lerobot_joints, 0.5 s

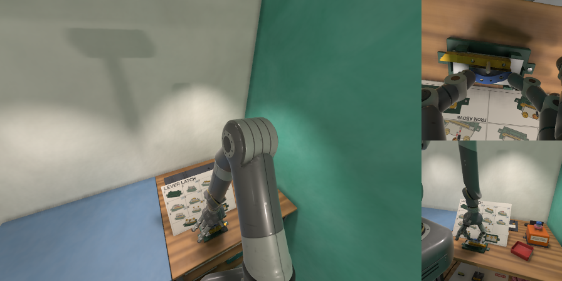R joints -4 28 8 138 -17 14 -90, 410 73 77, 3 2 -100, -36 93 1, 47, tips 0 -36 176, 30 98 176, 0 34 178, -30 102 174. Torso joints 817. Base. Camera 27 143 906, 82 -13 -56, -15 -99 0
{"j1.pos": -4.0, "j2.pos": 28.2, "j3.pos": 7.5, "j4.pos": 138.4, "j5.pos": -17.2, "j6.pos": 13.7, "j7.pos": -90.2, "grip.pos": 31, "thumb_x.pos": 0.0, "thumb_y.pos": -35.9, "thumb_z.pos": 175.8, "index_x.pos": 30.3, "index_y.pos": 97.8, "index_z.pos": 175.6, "middle_x.pos": 0.0, "middle_y.pos": 34.1, "middle_z.pos": 178.3, "ring_x.pos": -30.3, "ring_y.pos": 102.5, "ring_z.pos": 173.7, "t1.pos": 817.4, "forward.pos": 0.0, "left.pos": 0.0, "turn_left.pos": 0.0}

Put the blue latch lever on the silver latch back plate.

{"j1.pos": -4.0, "j2.pos": 28.5, "j3.pos": 6.1, "j4.pos": 142.5, "j5.pos": -15.1, "j6.pos": 1.5, "j7.pos": -86.5, "grip.pos": 21, "thumb_x.pos": 0.0, "thumb_y.pos": -26.4, "thumb_z.pos": 173.7, "index_x.pos": 30.3, "index_y.pos": 97.8, "index_z.pos": 175.7, "middle_x.pos": 0.0, "middle_y.pos": 19.2, "middle_z.pos": 174.7, "ring_x.pos": -30.3, "ring_y.pos": 107.1, "ring_z.pos": 170.5, "t1.pos": 817.3, "forward.pos": 0.1, "left.pos": 0.0, "turn_left.pos": 0.0}
